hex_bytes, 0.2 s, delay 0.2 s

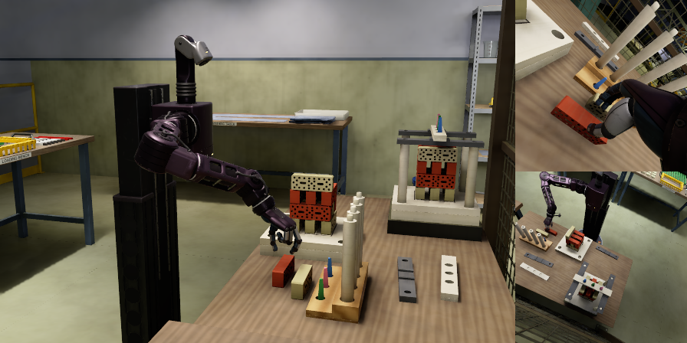R 71 499 1337, 0 100 0, 96 0 -29, 35, tips 13 16 105, 20 63 105, 5 63 105, -9 34 56, -18 33 50. Base. Camera 586, 0 21 98, 100 0 0

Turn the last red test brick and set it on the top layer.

7FB7F689180080080074F8017BE800800841800800840800800800800800800800800800800
